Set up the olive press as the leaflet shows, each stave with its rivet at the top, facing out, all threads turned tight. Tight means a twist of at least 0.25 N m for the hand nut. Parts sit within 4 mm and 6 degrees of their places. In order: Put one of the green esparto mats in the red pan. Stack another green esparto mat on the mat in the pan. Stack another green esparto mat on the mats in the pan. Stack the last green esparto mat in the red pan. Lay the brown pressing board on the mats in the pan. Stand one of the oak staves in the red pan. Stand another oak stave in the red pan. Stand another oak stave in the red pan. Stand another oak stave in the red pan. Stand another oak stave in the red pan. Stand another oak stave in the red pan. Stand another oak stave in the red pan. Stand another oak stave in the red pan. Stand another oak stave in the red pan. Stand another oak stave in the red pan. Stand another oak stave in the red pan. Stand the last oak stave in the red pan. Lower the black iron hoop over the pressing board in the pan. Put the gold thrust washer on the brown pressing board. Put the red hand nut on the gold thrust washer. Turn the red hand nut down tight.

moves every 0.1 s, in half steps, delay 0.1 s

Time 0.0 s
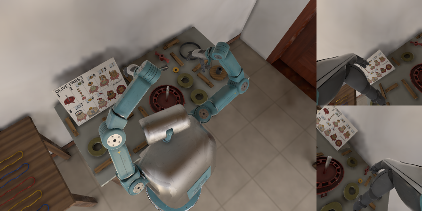C564 R564754439500600500431500572096t515488623i521606624m504606625e624763411 L484712383500600500570500428096t515512623i521394624m504394625e463702316

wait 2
R498502500
R496502501498498500500
R494504501496494501500
R493506504496492501500
R489510504496492501500e494504509
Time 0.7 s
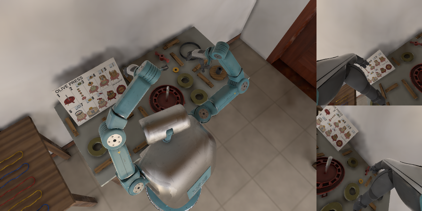C564 R564755439500600499429501571096t515488623i521606624m504606625e624763411 L484712383500600500570500428096t515512623i521394624m504394625e463702316

R486512503494490499500
R484512503492488500500
R483512506492486502500
R481514506492484502500e492504512
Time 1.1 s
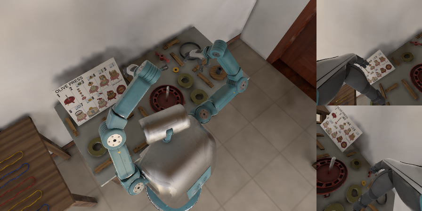C564 R561757440500600494424504565096t515488623i521606624m504606625e623763413 L484712383500600500570500428096t515512623i521394624m504394625e463702316

R478516504492484502500e491504514
R475516505490484502500e491502514
R475516505490482502500e490498512
R475516505490482502500e488498513
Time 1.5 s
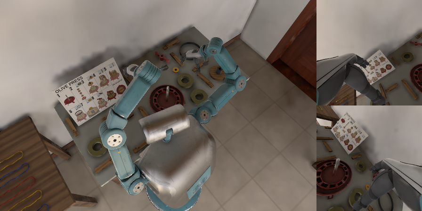C564 R556760441500599488417507556096t515488623i521606624m504606625e621764415 L484712383500600500570500428096t515512623i521394624m504394625e464702316

R473518506490482502500e486500513 Le500500500
R473518506488482502500
R475516505490482502500
R475520507490482502500
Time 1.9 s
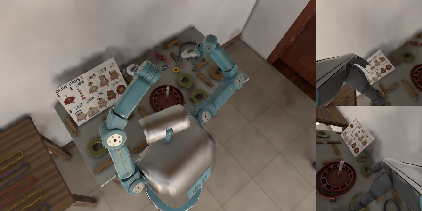C564 R551764441501598480410509543096t515488623i521606624m504606625e618763417 L484711383500600500570500428096t515512623i521394624m504394625e464702316

R475520509490482502500
R477518509490484502500
R480516510491486504500
R482518512491488504500e493490504
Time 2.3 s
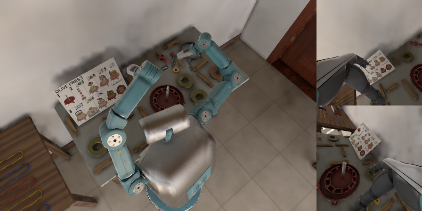C564 R545768443503596473405511529096t515488623i521606624m504606625e615761420 L484712383500600500570500428096t515512623i521394624m504394625e463702316

R486518513493490504500e493492506
R489520515493492504500e493496506
R493520516493494504500e493500506
R498518519495496503500e495500505
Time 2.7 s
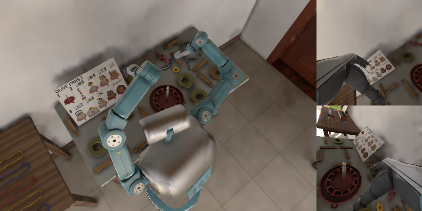C564 R542772446502594467403510522096t515488623i521606624m504606625e613760421 L484712383500600500570500428096t515512623i521394624m504394625e463701316

R502518520495498503500e498502502
R506520521495500503500e500504500
R511520524495502505500e502506500
R515518525497504505500e505508497
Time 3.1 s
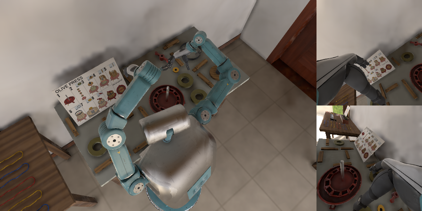C564 R542776449501593463402509520096t515488623i521606624m504606625e613761422 L484712383500600500570500428096t515512623i521394624m504394625e463701316

R517518525497506505500e507508494
R521520524497508505500e509510492
R523520524499508504500e524432468
R525518523499508504500e524426466 Le502500500
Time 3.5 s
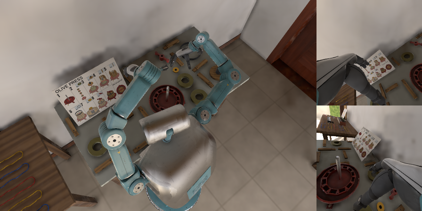C564 R546780455496592460403506524096t515488623i521606624m504606625e615763421 L484712383500600500570500428096t515512623i521394624m504394625e463702316

R532518528501510506500
R557526537499518506500
R583530546500528508500
R598536551500532510500e553458442
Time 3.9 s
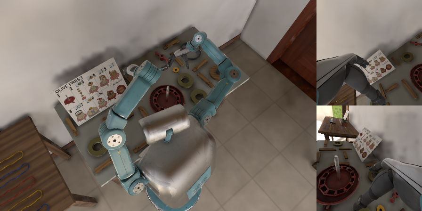C564 R543781455497592460402505520096t515488623i521606624m504606625e613758422 L484712383500600500570500428096t515512623i521394624m504394625e463702316

R604538550499534513500e554476444
R599540545499532513500e549488449
R583540536498528511500e539498459
R558532525
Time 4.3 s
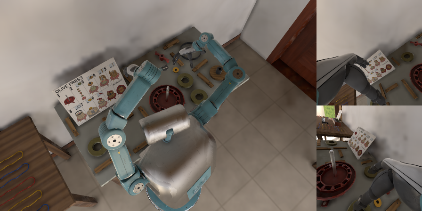C564 R552785461489591461405501530096t515488623i521606624m504606625e618753416 L484712383500600500570500428096t515512623i521394624m504394625e463701316

R529518512498508502500
R513510505500504500500
R509506504500504500500
R506504501e504506497
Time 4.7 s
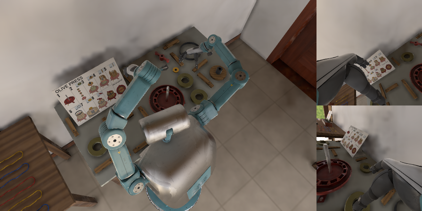C564 R561789465482591462408498539096t515488623i521606624m504606625e622752412 L484712383500600500570500428096t515512623i521394624m504394625e463702316

hold
R500502500
R500502500
hold
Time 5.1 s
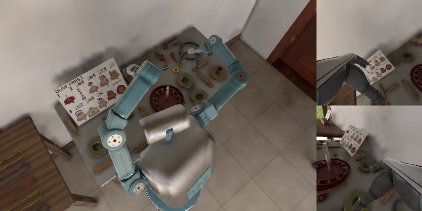C564 R561790465482591462408498540096t515488623i521606624m504606625e622753412 L484712383500600500570500428096t515512623i521394624m504394625e463701316

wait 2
Rt500496499i500505498m500502499
Rt498488494i500513493m500509495
Rt501482489i500518488m500513491
Rt502481486i500517487m500520485
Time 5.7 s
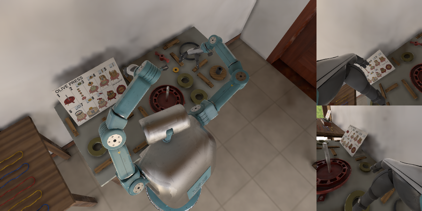C564 R561790465482591462408498540096t514480619i521613621m504612622e622753412 L484712383500600500570500428096t515512623i521394624m504394625e463701316

Rt500487489i500513488m500515489
Rt500493493m500510492
Rt497498498
Rt500499499
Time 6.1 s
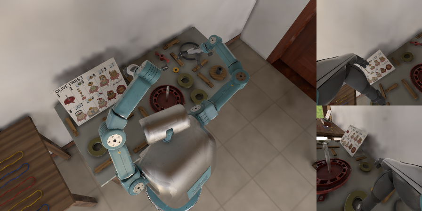C564 R561790465482591462408498540096t515464607i521629608m504629609e622753412 L484712383500600500570500428096t515512623i521394624m504394625e463701316

R500506500
R500524500500496500500
R500550500500490500500
R498580502500482500500
